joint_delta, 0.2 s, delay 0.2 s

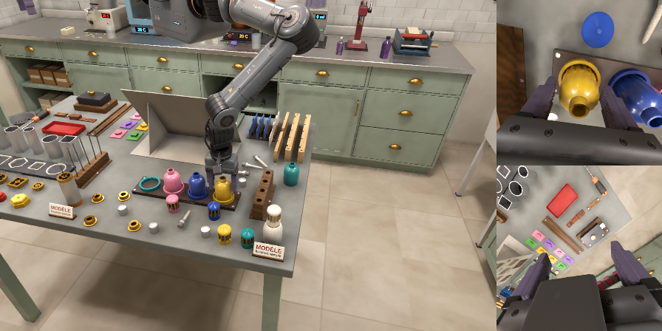R joints -12 137 12 102 -73 43 119, 425 -459 493, 0 0 -100, 0 -100 0, 94. L joints 73 89 -118 113 -48 -16 -40, 254 479 63, 0 0 -100, 54 -84 0, 68. Torso joints 759. Base. Camera 768 1131 751, -56 -58 -59, -72 69 0

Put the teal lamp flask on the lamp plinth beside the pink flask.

L531558553557410507518500 B500500500
